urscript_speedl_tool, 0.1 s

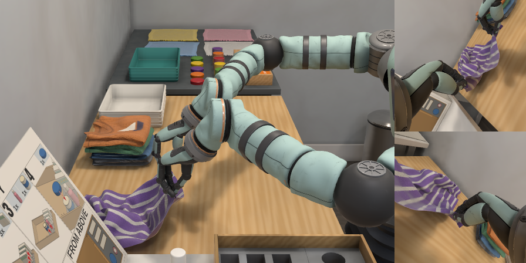R -71 562 1111, -10 100 0, -100 -10 1, 0, tips 16 40 102, 18 48 105, 4 44 104. L -42 523 915, -4 100 1, 93 4 -38, 0, tips 14 -42 101, 18 -45 105, 5 -42 103. Base. Camera 662, 0 40 92, 100 0 0

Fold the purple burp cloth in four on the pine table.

speedl(in_tool([-0.043, -0.027, -0.105, 0.03, 0.00, -0.18]), a=5) # right
rq_move(255) # right
set_thumb([0.000, 0.000, 0.000]) # right
set_index([0.000, 0.000, 0.000]) # right
set_middle([0.000, 0.000, 0.000]) # right
speedl(in_tool([0.036, -0.001, -0.060, 0.10, 0.01, 0.00]), a=5) # left
rq_move(255) # left
set_thumb([0.000, 0.000, 0.000]) # left
set_index([0.000, 0.000, 0.000]) # left
set_middle([0.000, 0.000, 0.000]) # left
set_base([0.000, 0.000, 0.00])
